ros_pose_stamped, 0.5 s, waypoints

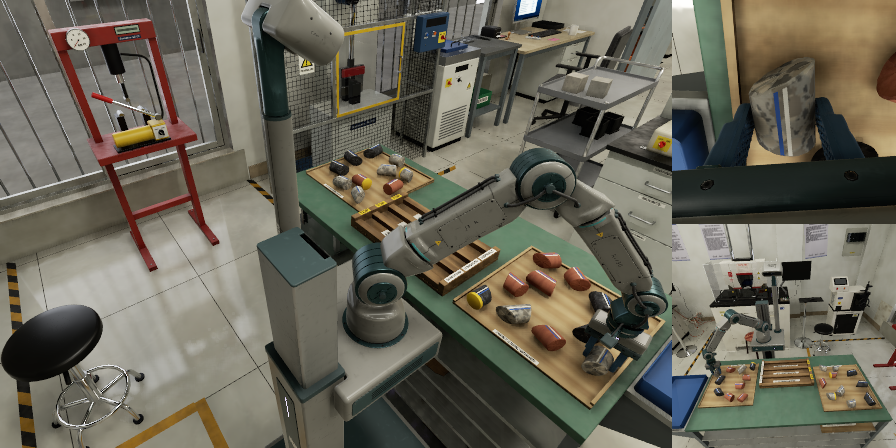R 452 -382 44, 1 0 -100, -13 99 0, 49. Base. Camera -386 -467 886, 46 65 -60, 81 -59 -1
pose: {position: {x: 0.4523, y: -0.3821, z: 0.0443}, orientation: {x: -0.064, y: 0.998, z: 0.001, w: 0.003}}
gripper: {position: 0.0491}
base: {forward: 0.0000, left: 0.0000, turn_left: 0.000}

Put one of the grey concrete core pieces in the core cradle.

pose: {position: {x: 0.4522, y: -0.3418, z: 0.1042}, orientation: {x: -0.017, y: 1.000, z: 0.000, w: 0.004}}
gripper: {position: 0.0384}
